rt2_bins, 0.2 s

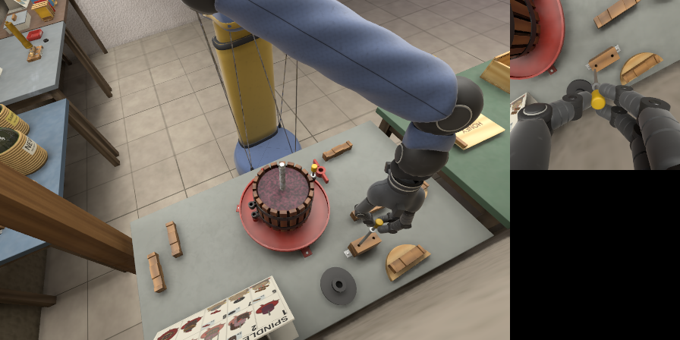R 988 -156 997, 7 -5 -100, 64 77 1, 5, tips 0 -15 176, 15 14 178, -15 12 177. Base. Camera 1077 -493 1631, -54 18 -82, 47 88 -11

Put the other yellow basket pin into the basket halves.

0 123 122 143 128 128 128 255 128 128 128 128 128 128 128 128 128 128 128 128
